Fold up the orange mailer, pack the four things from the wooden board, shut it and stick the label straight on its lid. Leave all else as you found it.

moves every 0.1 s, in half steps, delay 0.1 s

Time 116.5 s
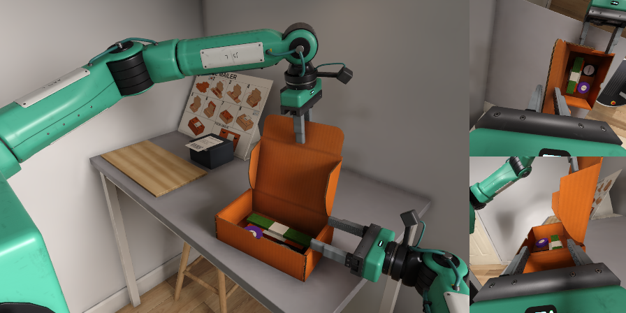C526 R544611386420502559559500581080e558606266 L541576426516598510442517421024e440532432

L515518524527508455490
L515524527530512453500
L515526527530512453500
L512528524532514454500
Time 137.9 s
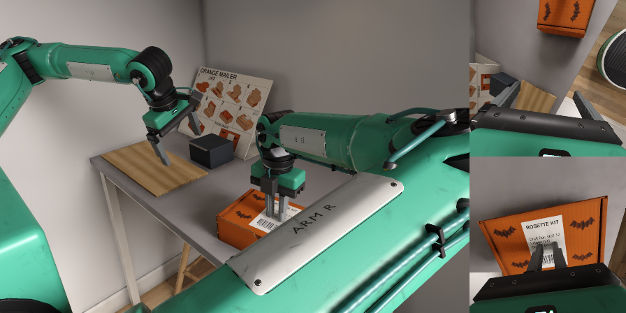C526 R523614402501600500580499440020e552536316 L467583433518595526444532423110e371531452

R464500449
R481520472
R496526493
hold
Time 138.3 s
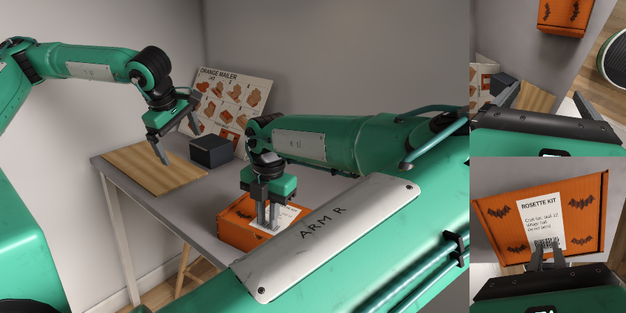C526 R517613395501600501580500440020e554535312 L467583433519595526444532424110e370531452

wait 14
L502500499
hold
hold
L502498499
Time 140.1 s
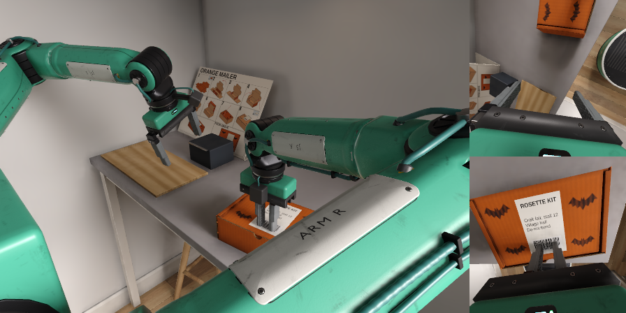C526 R517614394501600501580500440020e554535312 L467583433518595526444532423110e371531452

hold
R502508499498500501514
R500488497e497492500
R506462492501500502523e500480487
R522440476505500506500e515478453
R537436455509500511516
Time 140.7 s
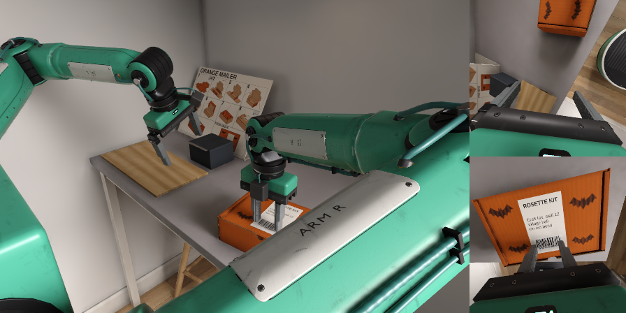C526 R517613394500600500580500440044e554533311 L468584433518595526444532423110e371531452

R551440440510500515500
R560448435512500516516
R563450432512500516500
R562450431512500516516
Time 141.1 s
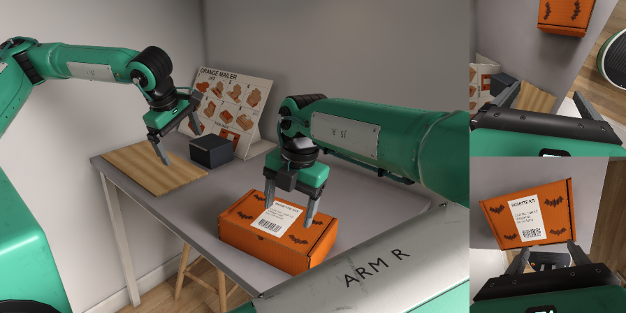C526 R528598383490599508580513441085e561532290 L468583433518595526444532424110e371531452

R560448432513500518500
R560450435512500516509e509516406
R551460446509500513500e503512426
R536468459506500510500e501514449
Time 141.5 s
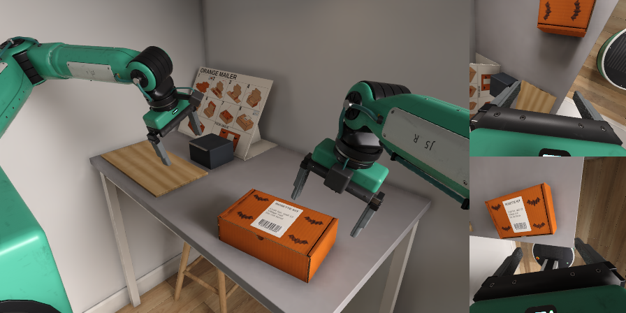C526 R542588368478596517577528443110e565536266 L468583433518595526444532423110e371531452

R520482477504500505500e499506472
R506494492501500502500e500504494
Re501502504
R497500500
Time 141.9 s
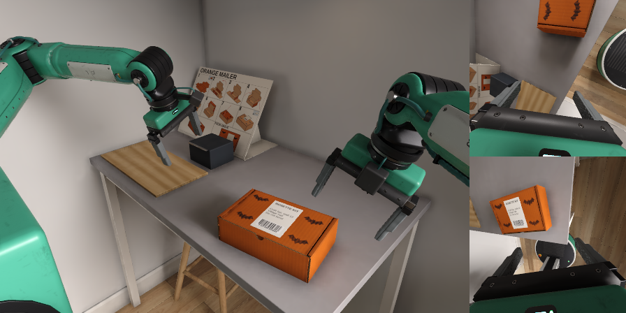C526 R547583363473594521575534444110e565537258 L468583433518595526444532423110e371531452

hold
hold
hold
hold
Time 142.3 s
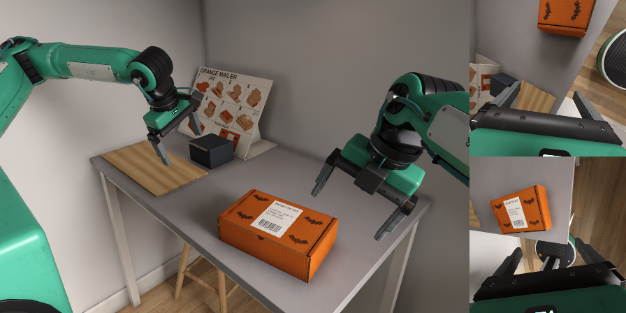C526 R547584363473594521575534444110e565537258 L468583433518595526444532423110e371531452

hold
hold
hold
hold
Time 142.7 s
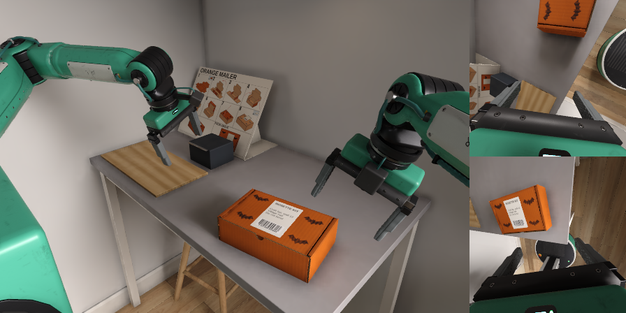C526 R547584363473594521575534444110e565537258 L468583433518595526444532423110e371531452

done
